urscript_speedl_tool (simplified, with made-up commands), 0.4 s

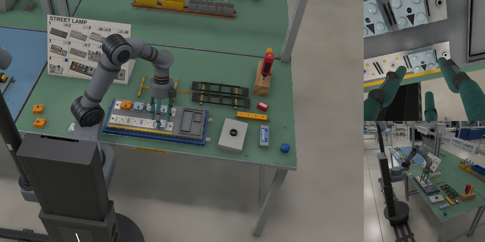R -50 1364 1171, -3 96 -27, 92 13 36, 64. Base. Camera 1453, 3 76 65, 100 -3 0

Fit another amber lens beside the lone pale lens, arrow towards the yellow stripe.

speedl(in_tool([0.063, -0.156, -0.037, 0.04, -0.03, -0.62]), a=5)
rq_move(129)
set_base([0.000, 0.000, 0.000])
